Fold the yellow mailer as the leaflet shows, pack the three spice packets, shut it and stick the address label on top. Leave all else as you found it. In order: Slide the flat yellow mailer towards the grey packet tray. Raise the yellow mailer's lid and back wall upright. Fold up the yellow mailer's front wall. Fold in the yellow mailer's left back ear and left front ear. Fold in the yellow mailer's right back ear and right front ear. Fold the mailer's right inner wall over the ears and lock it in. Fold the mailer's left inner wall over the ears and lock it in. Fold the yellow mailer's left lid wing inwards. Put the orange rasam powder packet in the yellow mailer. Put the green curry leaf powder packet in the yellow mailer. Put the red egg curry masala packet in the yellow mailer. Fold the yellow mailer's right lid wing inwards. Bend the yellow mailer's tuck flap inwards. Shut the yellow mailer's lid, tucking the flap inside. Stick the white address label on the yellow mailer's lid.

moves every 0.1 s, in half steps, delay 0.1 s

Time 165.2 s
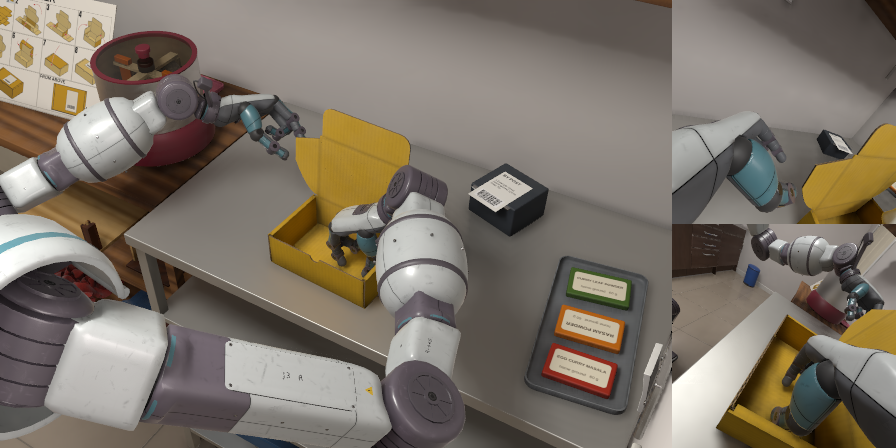C542 R505768518500600500419500558022t522529653i522588655m509555593e522716396 L476738578567557452442500419022t521472653i523413655m509446592e327742534

L561526480
L538522460
Rt499490501 L507512461e489512488
Rt499489501 L487506465
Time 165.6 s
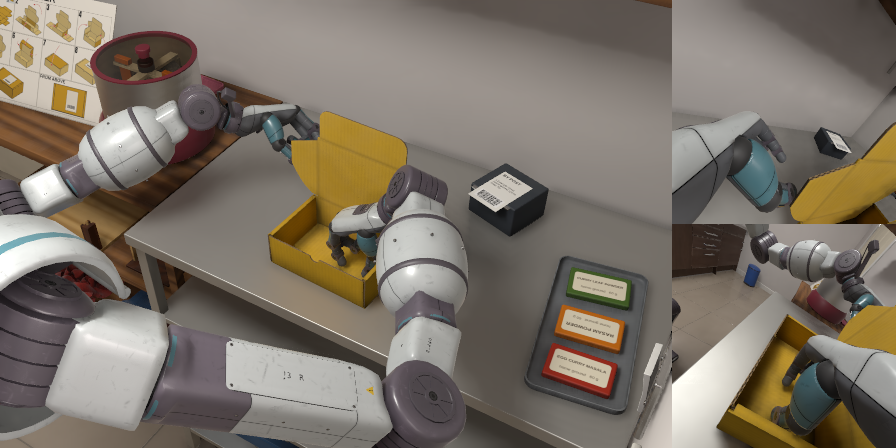C542 R505768518500600500419500558022t522529653i522588655m509555593e522716396 L483741572567557452442500419022t521471653i523413655m509446593e331745532

L482506466
Ri499502501 L487506462
L494506458
Rt499490502 L508504455t501500501
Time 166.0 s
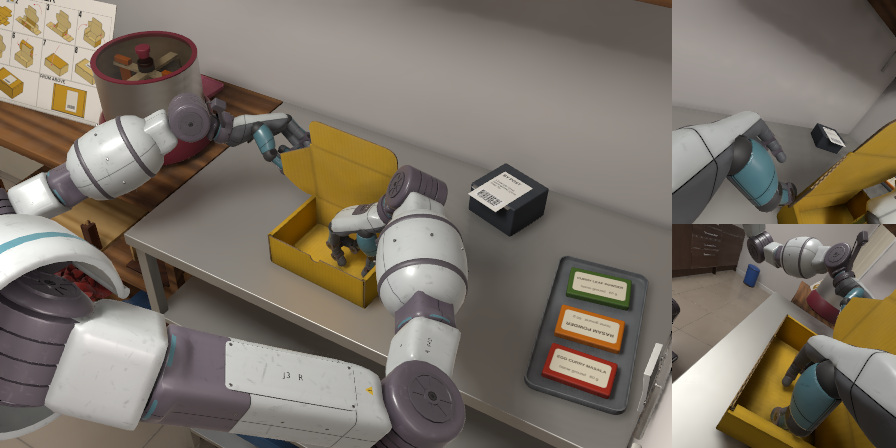C542 R505768518499600500419499558022t522528653i522587655m509555593e522716395 L479741564567557453442500418021t520470653i523413655m509446592e326747528

L521506457
Ri499504500 L525506469
Lt503503501
L512504496t504504501
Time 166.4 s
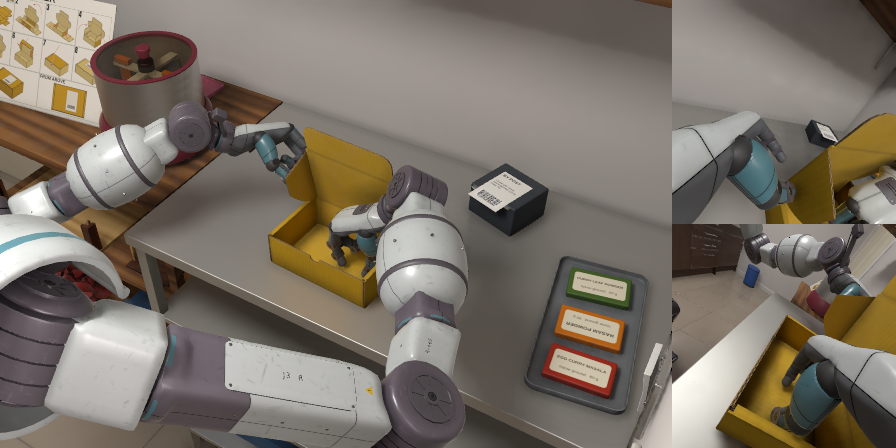C542 R505767518499600500419499559022t522528653i522587655m509555593e522716395 L482741557567557453442500418019t519469653i523413655m509446593e327749526

hold
Lt505504500
Lt504504500
Lt504504500
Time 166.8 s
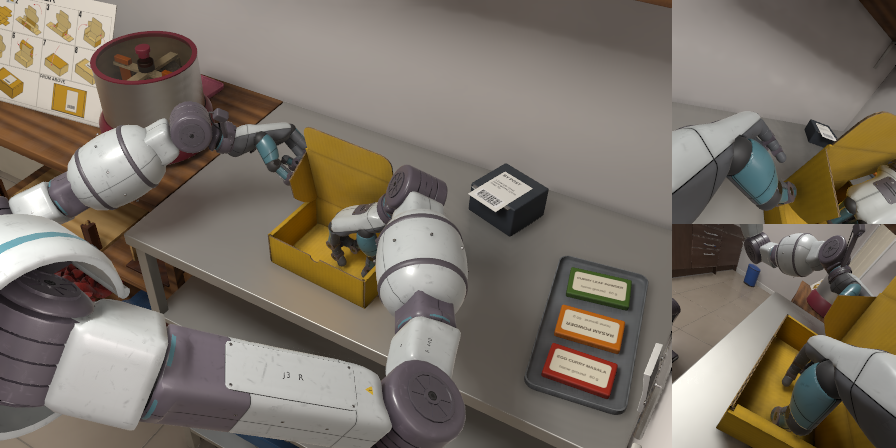C542 R505767518500600500419500558022t522529653i522588655m509555593e522716396 L482741557567557452442500418021t521471653i523413655m509446593e328750526

Ri499504500
Rt499489501
hold
Ri499503501 L511504498t501497500i500503500
L521504490t500495500i500505500
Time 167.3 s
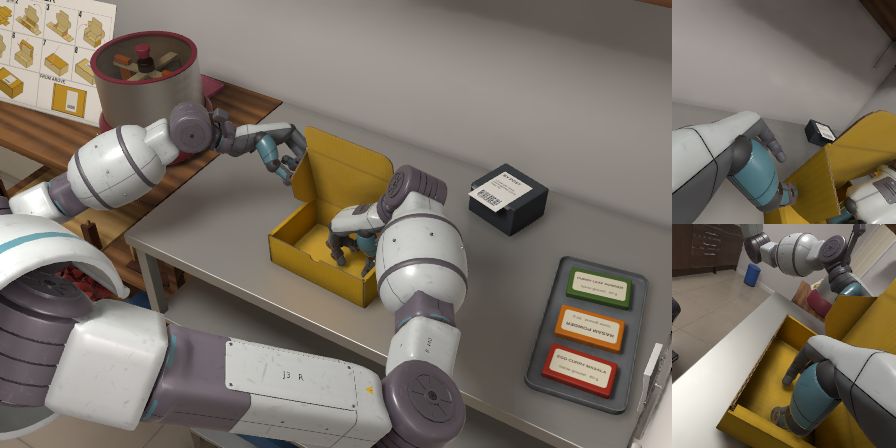C542 R505768518500600500419500558023t522528653i522589654m509555593e522716396 L482741557567557452442500418023t522473653i523413655m509446592e328750526

L530504487
L535506487t500496500i500505500
L534506492t501496500i501505500
L533506493t501501500i501505500
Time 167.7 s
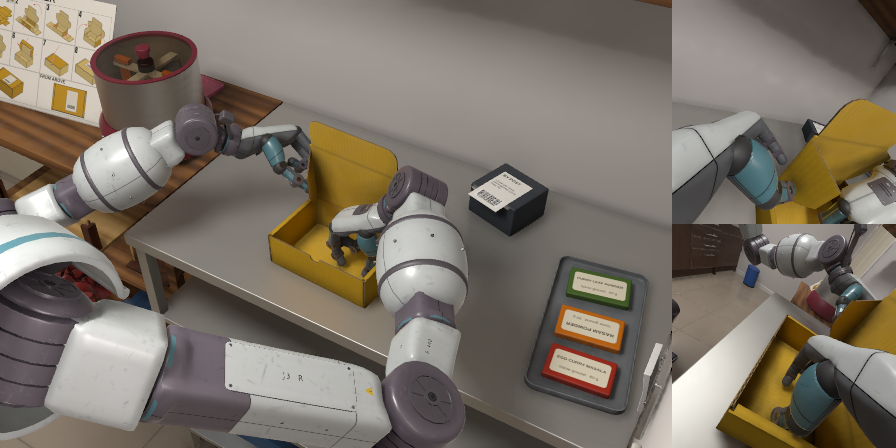C542 R505768518499600500419499559023t521528653i522588655m509555593e522716395 L487741554567557452442500419015t520468653i523418655m509446593e333751525

L533506493i501505500
L530506494i500504500
L527506496i500504500
L524506499i500505500
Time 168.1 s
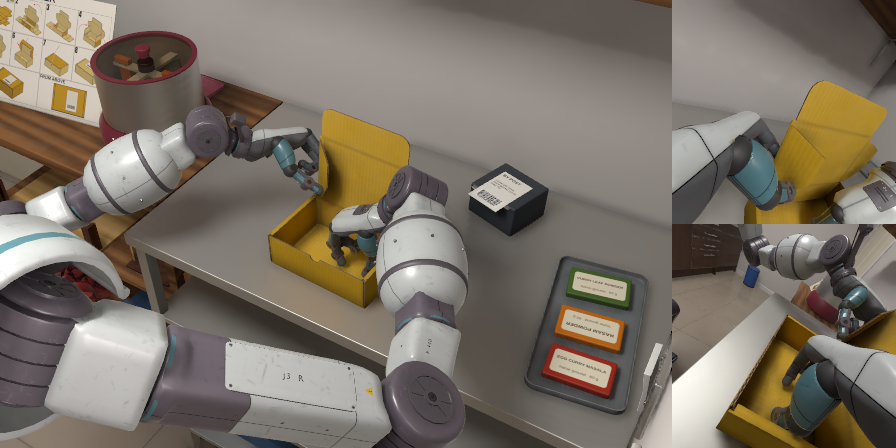C542 R505768518499600500419499559023t521528653i522588655m509555593e522716395 L491741552567557452442500419014t520469653i524424655m509446593e336751525

Ri499503500 L519506500i501505500
L518504498i501505500
L517504497t501496500i501502499
Lt501491499i501506498m500500499
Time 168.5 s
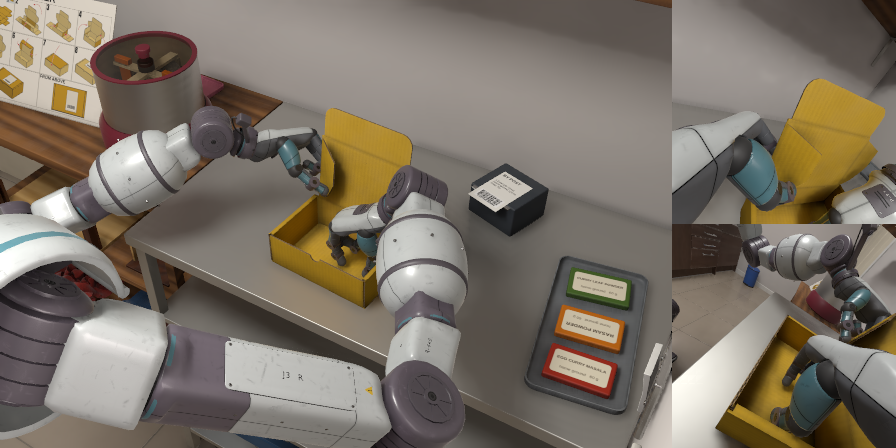C542 R505768518500600500419499559024t522527653i522588655m509555593e522716395 L494741552567557452442500418012t521470653i524428655m509446591e339751524

Lt502487497i502510496m500500496
Li501510496
Rt498492502 Lt501490498i501511497m500500496
Lm500500496
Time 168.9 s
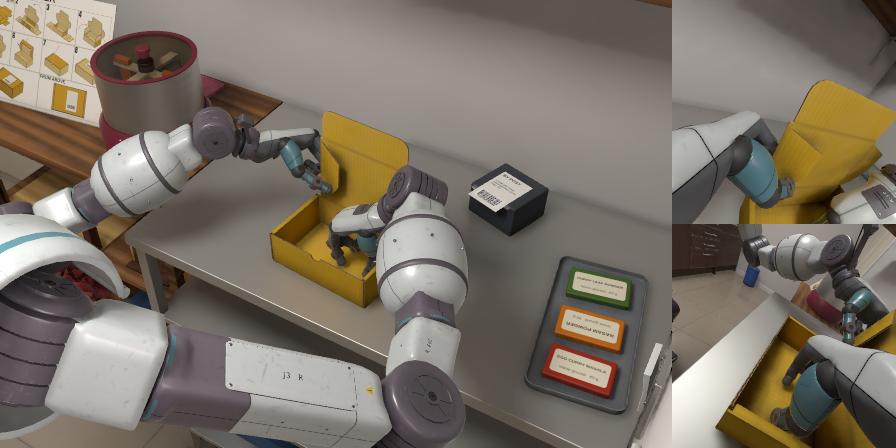C542 R505768518500600500419499559025t521527653i522589655m509555593e522716395 L494741552567557452442500418003t522462652i525432653m509446588e339751524

Lm500500496
Rt499492502i500501501 Lt501494499i501507498m500500496
Lt501493499m500500496
Rt499492501 Li501507498
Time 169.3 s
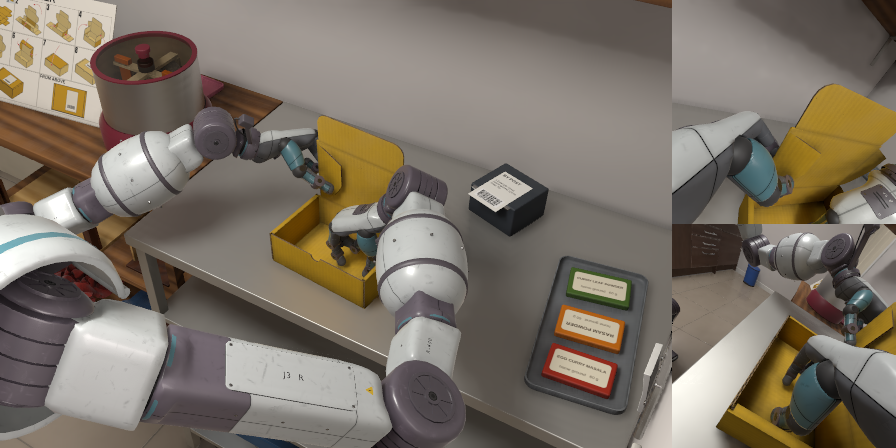C542 R505767518500600500419500559024t521528653i522590655m509555593e522716395 L494741551567557452442500418000t521460652i525435653m509446583e340751524

Ri499500500 Lt501492498i501508497m500499497
hold
Lt502492498m500499499
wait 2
Ri500500499
Rt500493501
hold
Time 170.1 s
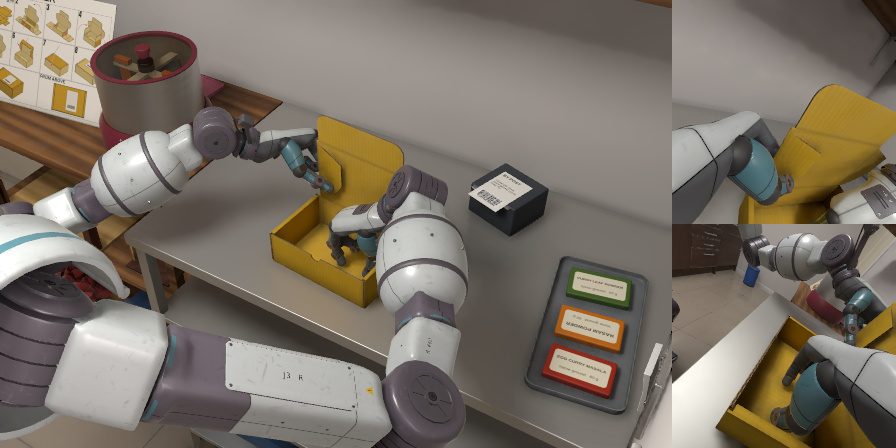C542 R505767518500600500419500559024t521527653i522589655m509555593e522716395 L494741551567557452442500418000t521459652i525436653m509445579e340751524

Rt500493501
hold
hold
Rt500494501i500499501
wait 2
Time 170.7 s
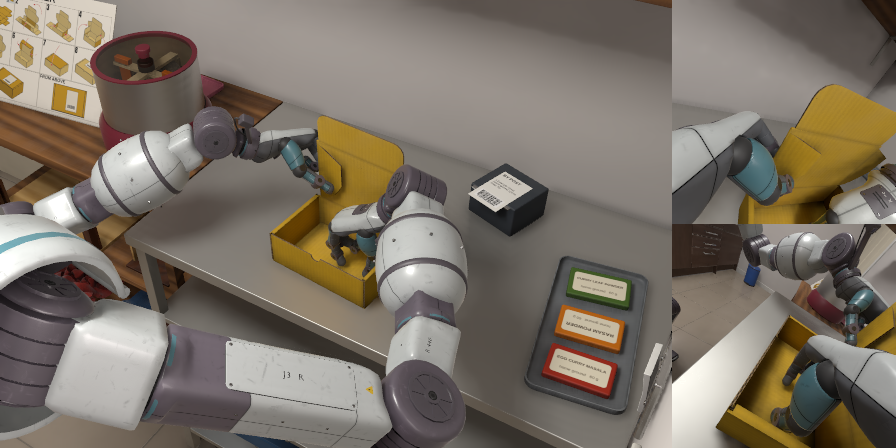C542 R505768518500600500419500558024t521527653i522589654m509555593e522716396 L494741551567557452442500418000t521459652i525436653m509445579e340751524

Ri500499500
Rt500495501
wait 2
R505504503500500500500
Rt501496501
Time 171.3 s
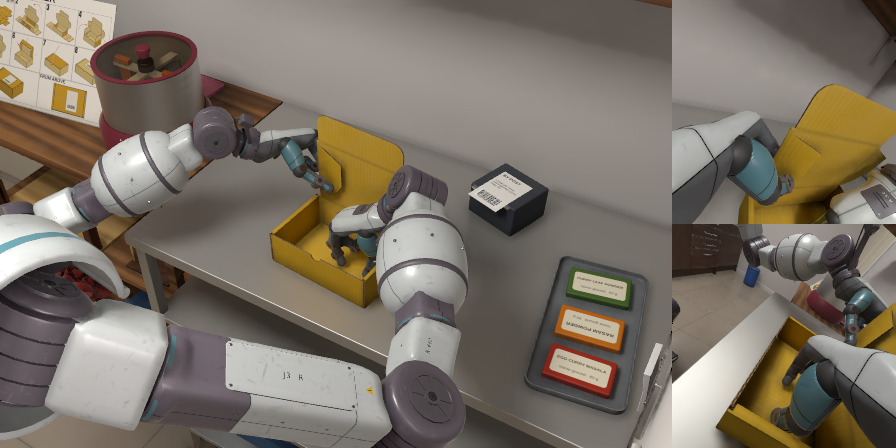C542 R505767518500600500419500559024t521527653i522589655m509555593e522716395 L494741551567557452442500418000t521459652i525436653m509445579e340751524

R503506502t501500500
Rt500504500
Rt500504500
Rt500505500 L500504500
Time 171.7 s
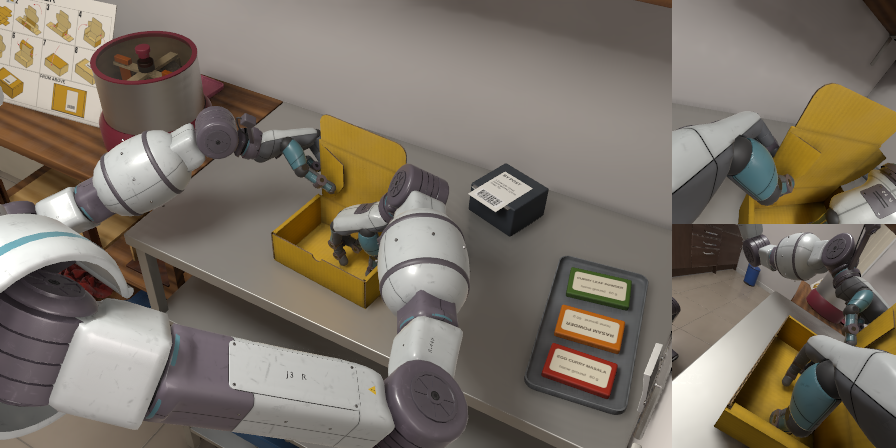C542 R506767518500600500419500559027t521524654i522588655m509555593e522716396 L495741551567557452442500418000t522459652i525436653m509445579e340751524

Rt501505499
R502500501500500500500t501506499
hold
Rt500502500
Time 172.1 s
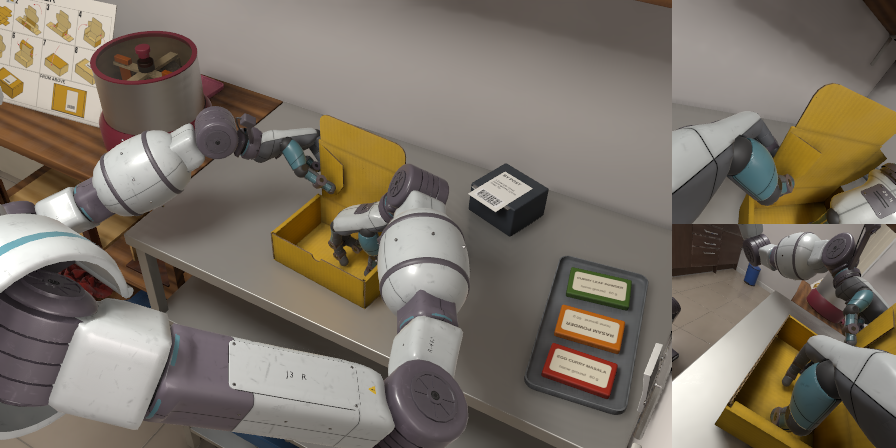C542 R506767518501600500419501559022t522529653i522588655m509555593e522716396 L495741552567557452442500418000t522459652i525436653m509445579e340751524

R498502499t500499500 Lt502491498i501507498
hold
Rt500495500i500503500 L499504502t501495499i501504499
L497504501502498501500t500501500i500500499
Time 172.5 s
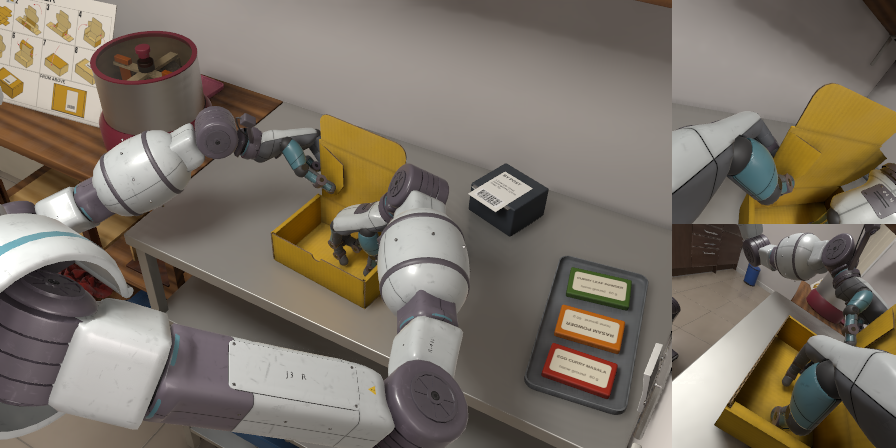C542 R506767518500600500419500559022t522529653i522588655m509555593e522716395 L495741552567557452442500418000t522459652i525435654m509445579e340751524

L491504503
L481504507t500501500i500499500
L471502512t500501500
L462502518i500499500
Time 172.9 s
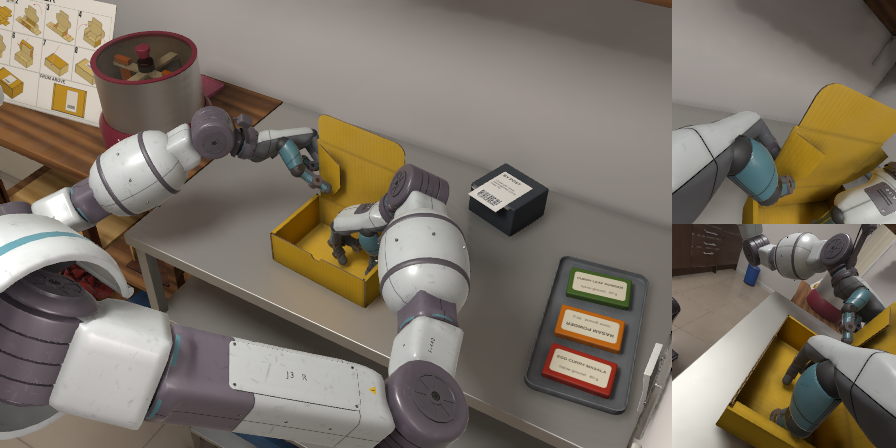C542 R506767518500600500419500559027t522525653i522591655m509555593e522716395 L492741553567558453443500418002t522462653i525433654m509445579e338752524

R498504499501500503500 L453502524t500504499i499496499m500500501
R496508495501500506500 L447502525t500509499i498486499m500501506
R496500492 L437494530t499513500i497480500m500500506
R499486494 L423484533t500509501i498484501m500503507
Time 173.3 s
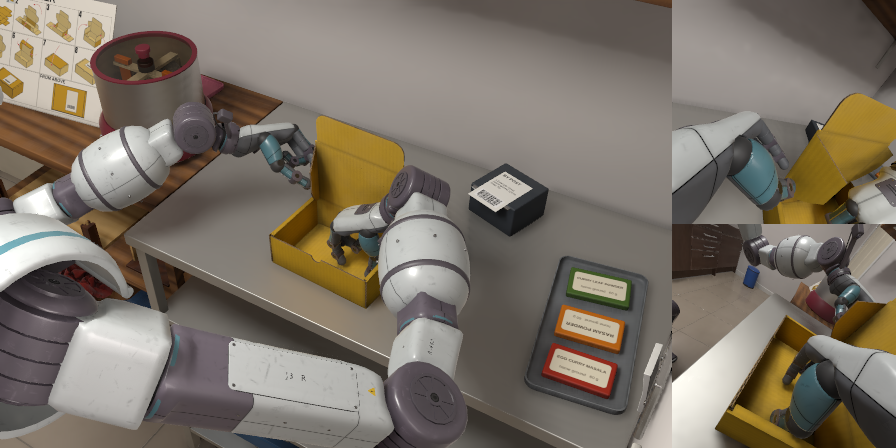C542 R505767517498600500419498558028t521524653i522591655m509555593e522716395 L480741559567558454443500418016t522470652i523421654m509445584e326750526

R500460500502498501500 L420480519504504508500t500504501i499492501m500503505
R502430501 L429486491517508521500t500499501m499500507
R506416494499502502500 L443490467528510533500
R514416483499506502500 L450492452532512538500t500497500m500498504
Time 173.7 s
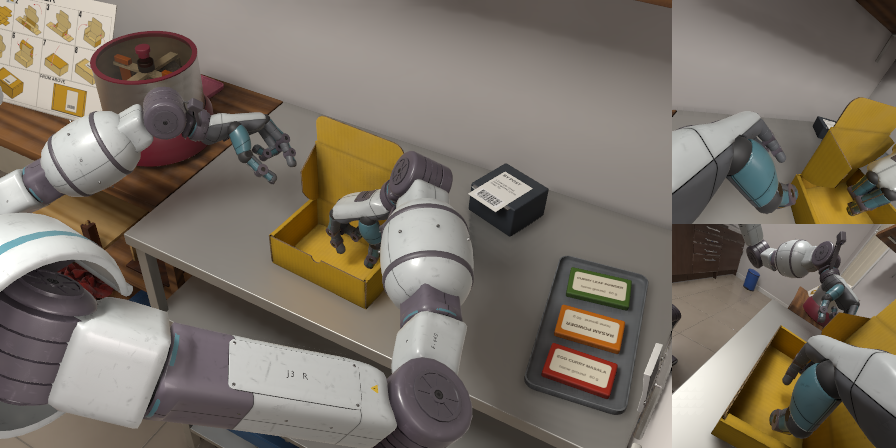C542 R505757518498600501418498558028t522524653i522591655m509555593e523714395 L466738560560568457440502420023t521473653i522412655m509447590e315745529

R525426469501514503500e521464461 L457496442532510538500t500498500m500499502
R535438454501524503500 L459498435532508538500
R551452445501534503500 L459498427532508538500
R560468442503538502500 L458498422532506538500
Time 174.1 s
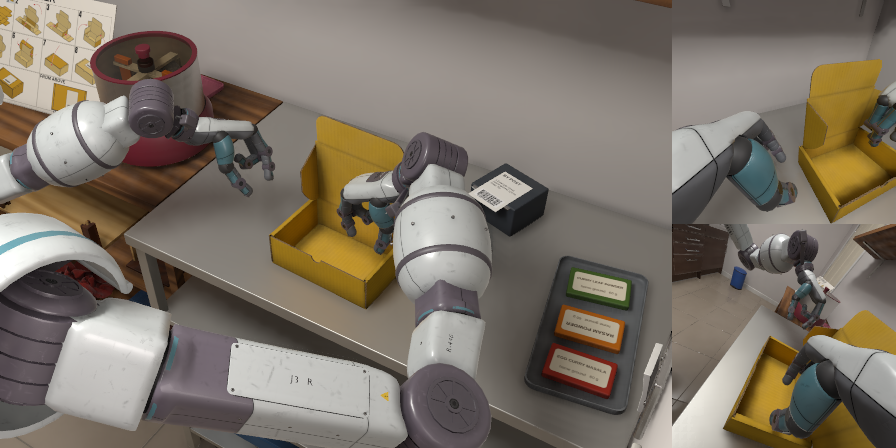C542 R513740509497600502430497571028t522524653i522591655m509555593e528705382 L454738546534591475434504425022t522471653i522412655m508446593e312736537

R551482455503530502500 L467502437525504531500e521480523
R527494477 L485502468513502516500
hold
hold
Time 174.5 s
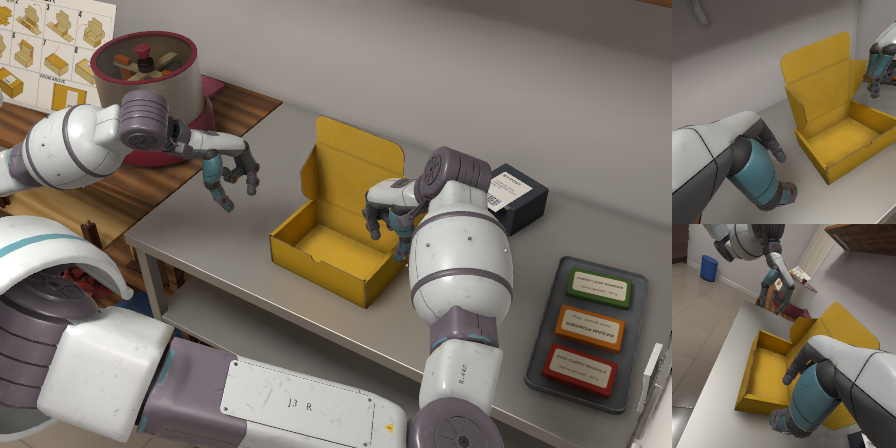C542 R520738502496600504440495580028t522524653i522591655m509555593e528703373 L449739538521597487433504426022t522471653i522412655m508446593e314733540

L501500503499500502500
hold
R499500497500502500500
hold
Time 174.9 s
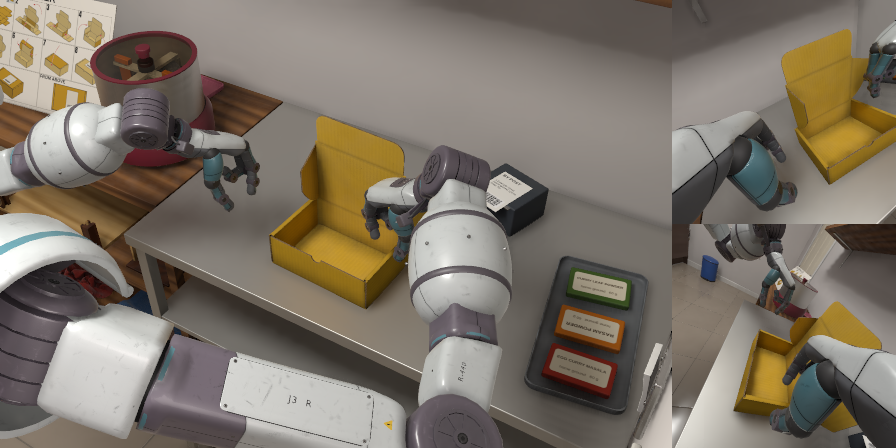C542 R520738503496600504440495580028t522524653i522591655m509555593e528703373 L449739539520597486433504426022t522471653i522412655m508446593e314733540

hold
hold
hold
R498498499 L497498498
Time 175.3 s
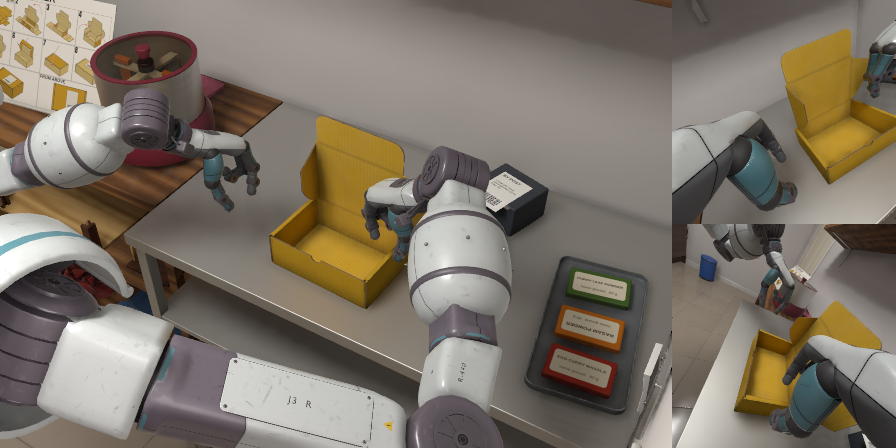C542 R520738503496600504440495580028t522524653i522591655m509555593e528703373 L449739539520597486433503426022t522471653i522412655m508446593e315733540

R498496496 L495498497
L497498498
R498500499
hold
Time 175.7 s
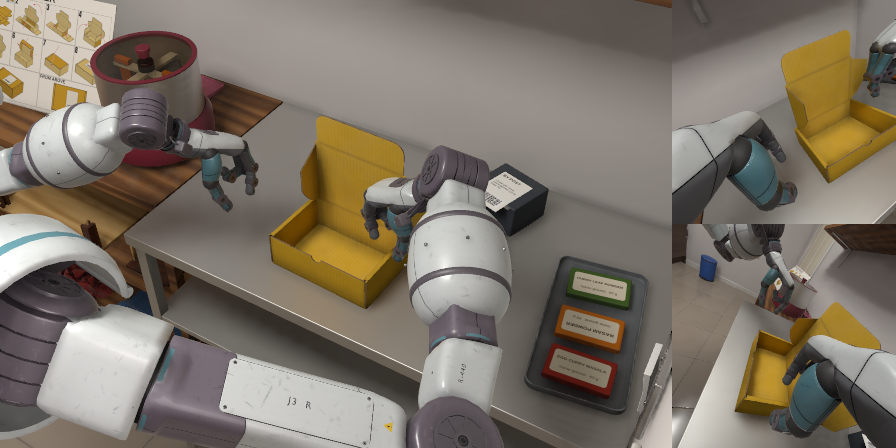C542 R519738502496600504440495580028t522524653i522591655m509555593e528703372 L448738538520597486433504426022t522471653i522412655m508446593e314733540

hold
Ri500501500
Rt500496501i500507501m500500506
Rt499483502i501516502m499505526
Rt500475501i502529500m497532552
Rt501472499i506527499m497562554
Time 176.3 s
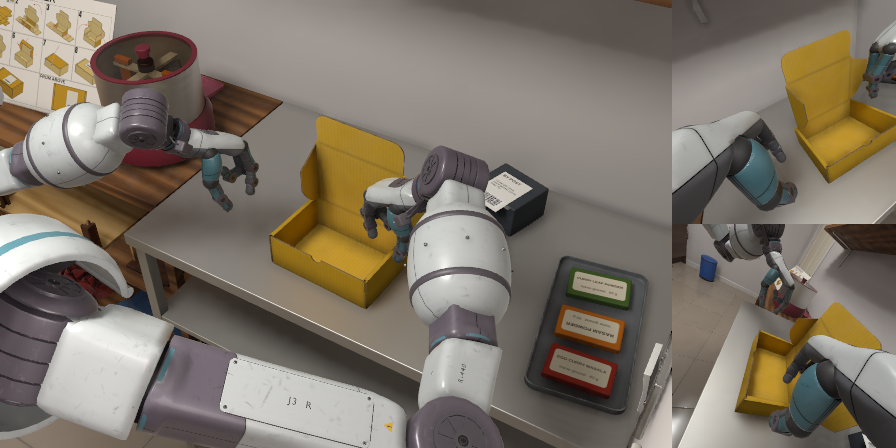C542 R519738502496600504440495580037t521519654i522598656m509554601e528703372 L448738538520597486433504426022t522471653i522412655m508446593e314733540

Rt501477497i507522497m498570534
Rt500485497
Rm501522500
hold
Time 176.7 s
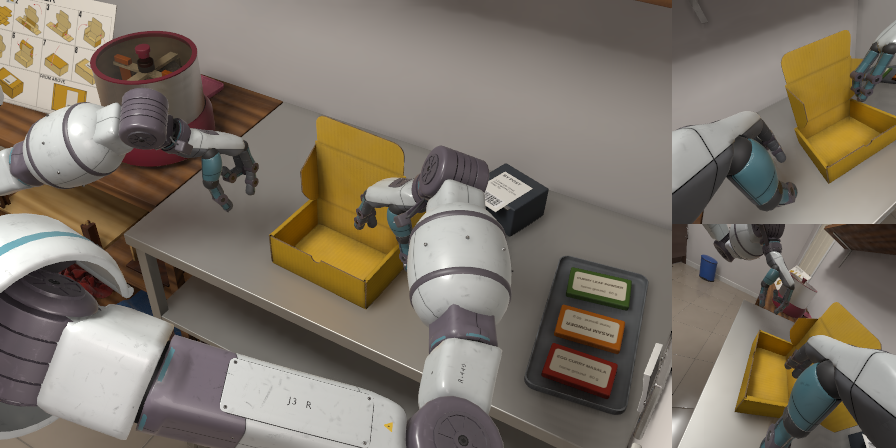C542 R519738502496600504440495580119t522488652i530629654m505627655e528703372 L448738538520597486433504426022t522471653i522412655m508446593e314733540

R505500496500504500500t500505501i500498500m500498499
R524502475497526498500t500509502i500494501m500493500
R544504455495546497500t500512501i500491501m500490500
R561502440495554497500t500511500i500493499m500489500
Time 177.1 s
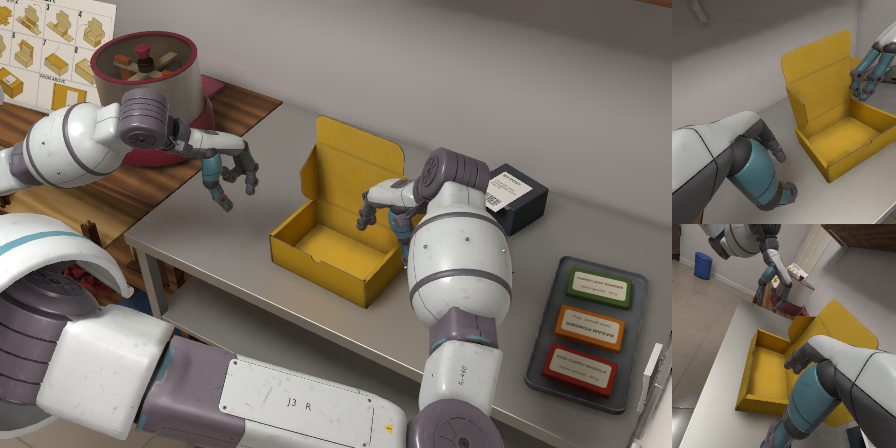C542 R521738501497600503446496584114t522491653i530624655m506627654e529702369 L448738539520597486433503426022t522471653i522412655m508446593e314733540

R573504440496554499500t500510500m500489500e498460420
R586502449498548499500t499503500i500495499m500495500
R597504459498538499500t500503500i500497500m500496500
R604502470498530499500t499500500i501500500m500500499
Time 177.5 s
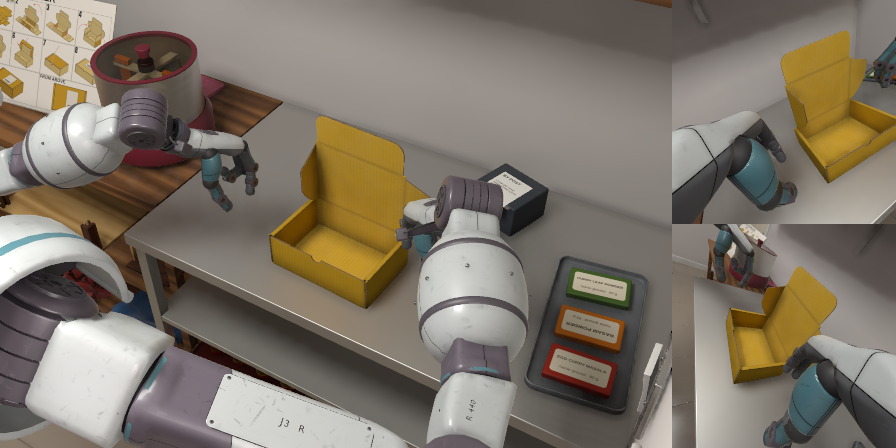C542 R536738488499600500482500598091t522503654i530616655m506614655e528694352 L448738538520597486433504426022t522471653i522412655m508446593e314733540

R606500481500526500500t500508500i500497500m500497500
R609502488500522500500t500500499i500499500m500499500
R608502492501520498500t500501500m500498500
R609500495499520497500t500497500i500499500m500499500e507496522
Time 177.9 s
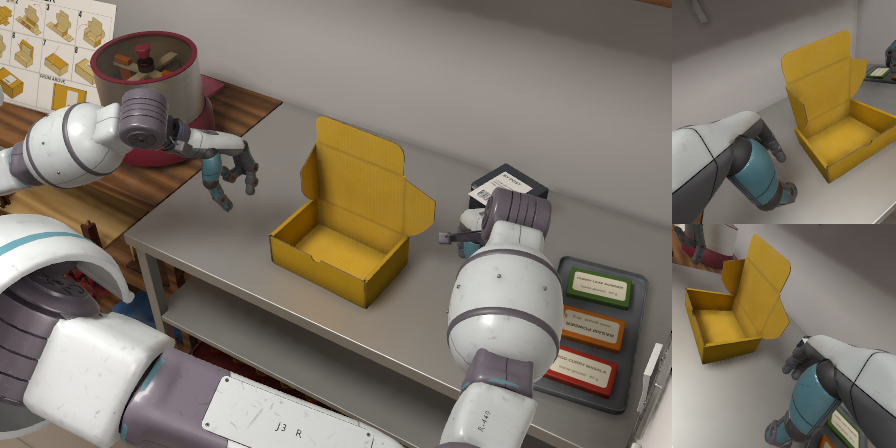C542 R559739483498600500502500600085t521507653i530613655m506612654e528692350 L448738538520597486433504426022t522471653i522412655m508446593e314733540

R609502495499520497500
R608502492499522497500
R606508489499522497500i500499500
R605514486499522497500
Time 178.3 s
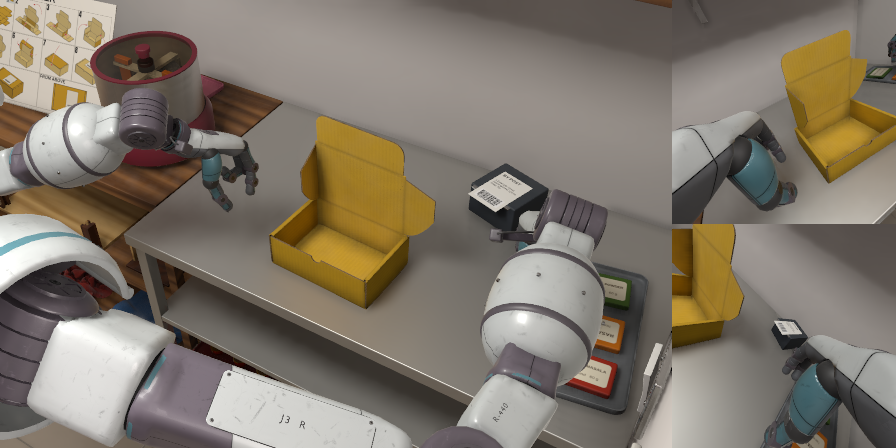C542 R582739482498600500518500598087t521504653i530612655m506611654e529693356 L448738538520597486433504426022t522471653i522412655m508446593e314733540

R604524485501522498500
R604532485501524498500
R593532487499520497500
R555520493499512497500
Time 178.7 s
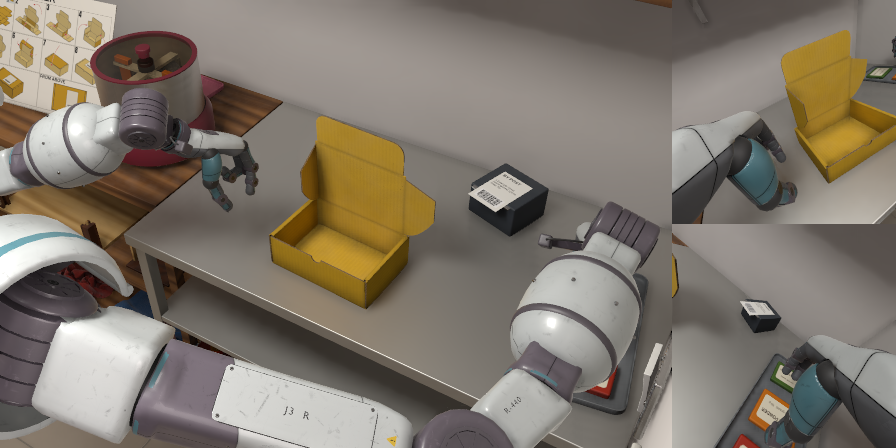C542 R607745478498600501536500593087t521504653i530611655m506611654e530695366 L448738538520597486433504426022t522471653i522412655m508446593e314733540

hold
hold
hold
hold
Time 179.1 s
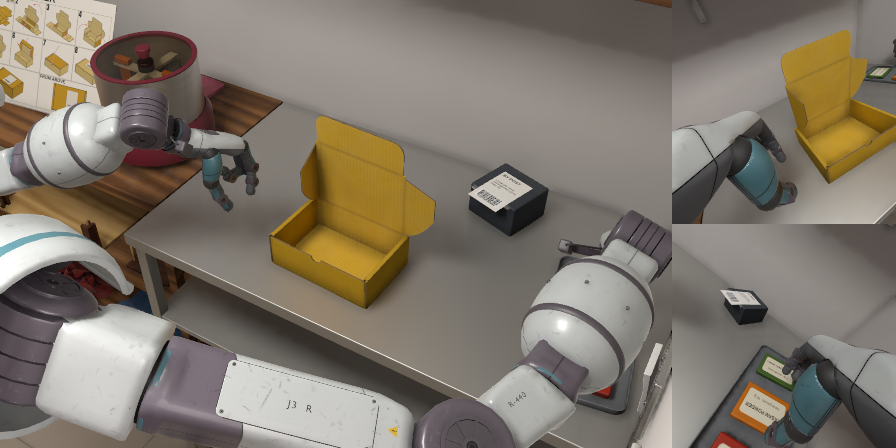C542 R611746477499600501539500592087t521504653i530611655m506611654e530696367 L448738538520597486433504426022t522471653i522412655m508446593e314733540

R502508501e500494500
R501534506
R500558507
R498578506498500499500
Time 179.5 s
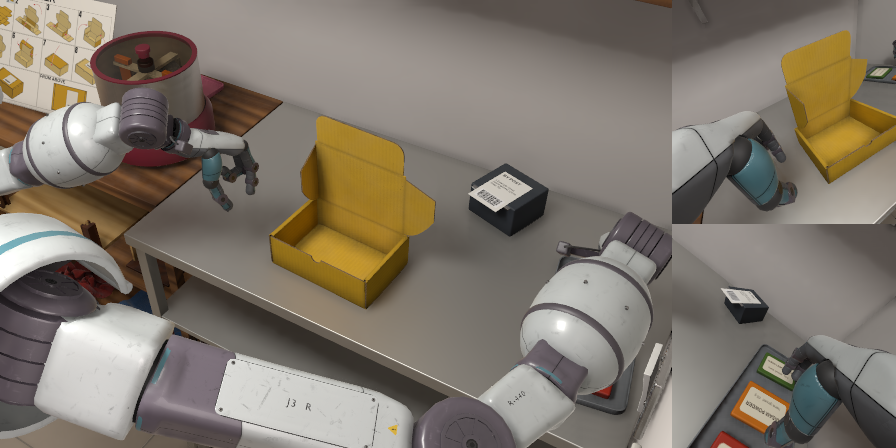C542 R612748477499600501539500592087t521504653i530611655m506611654e530695367 L448738538520597486433504426022t522471653i522412655m508446593e314733540

R501572503
R500556500
R500538500
R500518500
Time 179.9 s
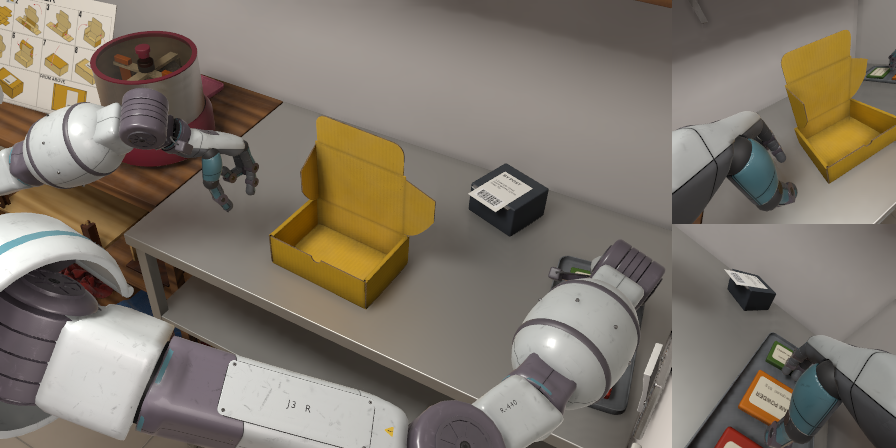C542 R611764478500600500539500592087t521504653i530611655m506611654e529701370 L448738538520597486433503426022t522471653i522412655m508446593e314733540

R500510500
R500510500
R500512500
hold
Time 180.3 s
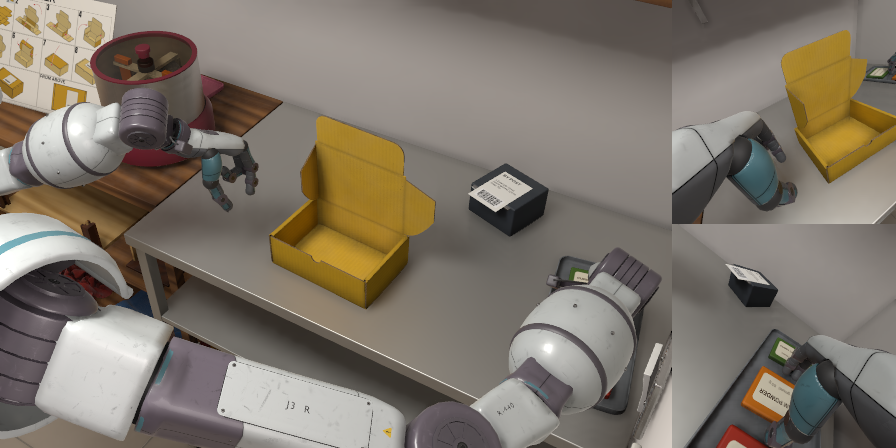C542 R611767478500600500539500592087t521504653i530611655m506611654e528703370 L448738538520597486433504426022t522471653i522412655m508446593e314733540

hold
R500502500
hold
Rt500501500i500499500m500498500
Rt500504500i500495500m500495500
Rt500508500i500492500m500491500
Rt500511500i500490500m500489500
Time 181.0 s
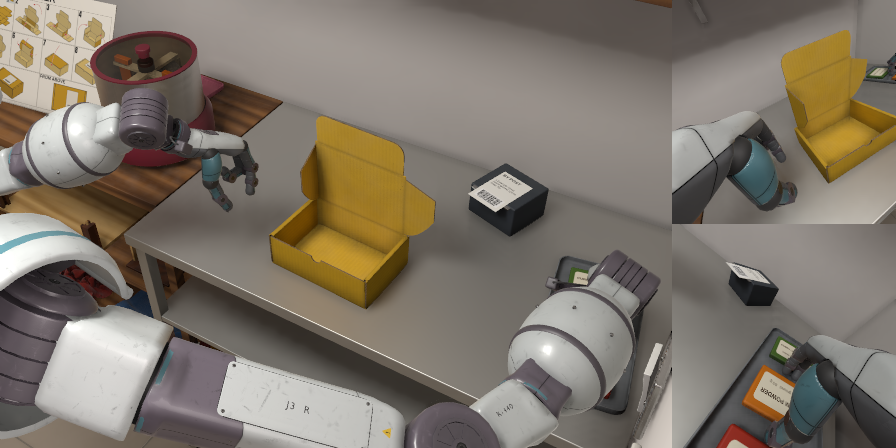C542 R611767478500600500539500592085t521505653i530610655m506610654e528703371 L448738538520597486433504426022t522471653i522412655m508446593e314733540

Rt500511500i500489500m500489500
Rt500499500i500495500m500500501
Rt500502500i500499500m500501500
Rt500506500i500499500m500500499
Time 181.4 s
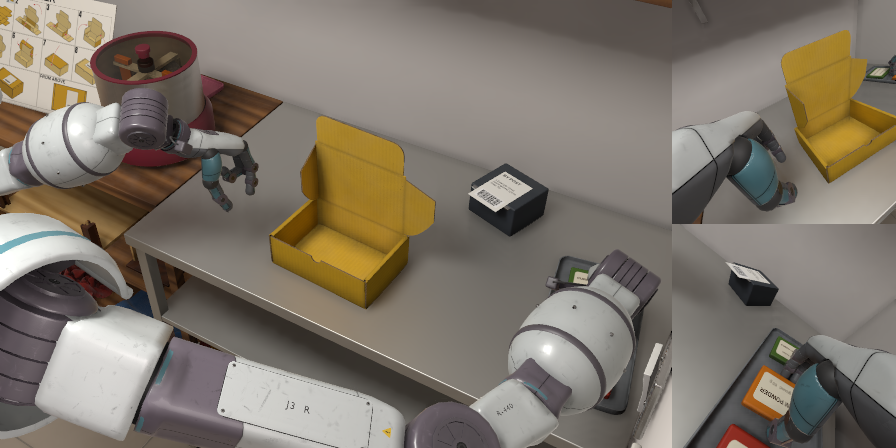C542 R611767478500600500539500592072t521509653i530601655m506601655e528703371 L448738538520597486433504426022t522471653i522412655m508446593e314733540

Rt501511500i500497500m500498500
hold
Rt501510500i500494500m500496500
hold
Ri500494499m500496499
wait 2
R502494501
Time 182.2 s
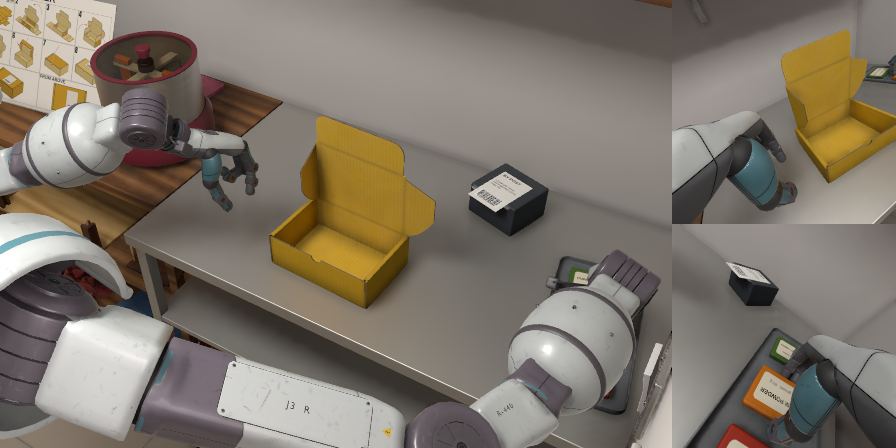C542 R611767478500600500539500592070t521511653i530601654m506601654e528703371 L448738538520597486433504426022t522471653i522412655m508446593e314733540

R500480500
R500440500
R496406499e515460481
R468396505500492500500
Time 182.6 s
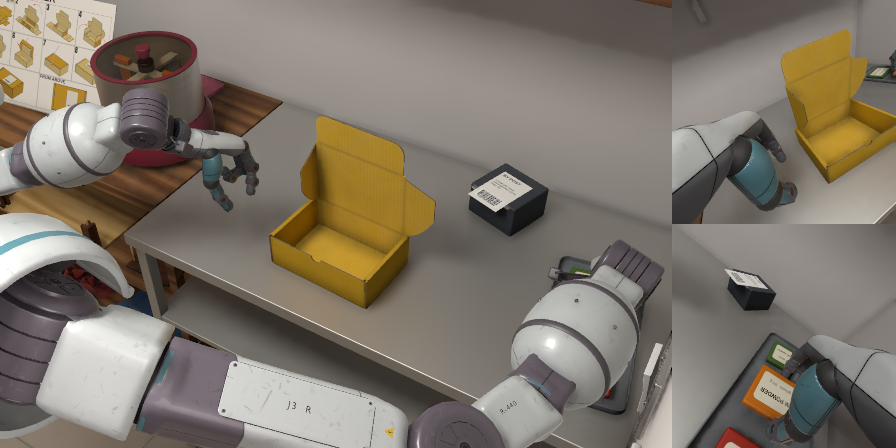C542 R611759478500600500539500592070t522511653i530601654m506601654e529701370 L449738538520597486433503426022t522471653i522412655m508446593e314733540

R436414510500486500500
R412434514502480501500
R400454513501478503500
R392472515499476502500
